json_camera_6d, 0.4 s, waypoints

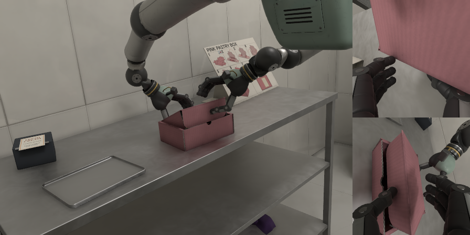R 111 -54 1117, -74 54 39, -43 -84 35, 54, tips 0 -36 145, 23 35 147, 0 35 147, -23 35 147. L 27 -4 1238, 71 61 36, -46 78 -42, 60, tips 0 40 145, 23 -38 146, 0 -38 147, -23 -37 146. Base. Camera 1214, -10 -95 -29
{"right": {"position": [0.111, -0.054, 1.117], "rotation": [-0.515, -0.089, -0.853, -0.428, -0.835, 0.345], "gripper": 0.054, "thumb": [0.000, -0.036, 0.145], "index": [0.023, 0.035, 0.147], "middle": [0.000, 0.035, 0.147], "ring": [-0.023, 0.035, 0.147]}, "left": {"position": [0.027, -0.004, 1.238], "rotation": [0.537, -0.132, -0.833, -0.458, 0.784, -0.420], "gripper": 0.060, "thumb": [0.000, 0.040, 0.145], "index": [0.023, -0.038, 0.146], "middle": [0.000, -0.038, 0.147], "ring": [-0.023, -0.037, 0.146]}, "base": [0.000, 0.000, 0.000]}

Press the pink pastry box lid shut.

{"right": {"position": [0.111, -0.041, 1.123], "rotation": [-0.540, -0.122, -0.833, -0.448, -0.796, 0.407], "gripper": 0.055, "thumb": [0.000, -0.038, 0.145], "index": [0.023, 0.035, 0.147], "middle": [0.000, 0.035, 0.147], "ring": [-0.023, 0.035, 0.147]}, "left": {"position": [0.029, -0.004, 1.237], "rotation": [0.537, -0.141, -0.832, -0.452, 0.784, -0.425], "gripper": 0.060, "thumb": [0.000, 0.040, 0.146], "index": [0.023, -0.038, 0.146], "middle": [0.000, -0.038, 0.147], "ring": [-0.023, -0.038, 0.146]}, "base": [0.000, 0.000, 0.000]}
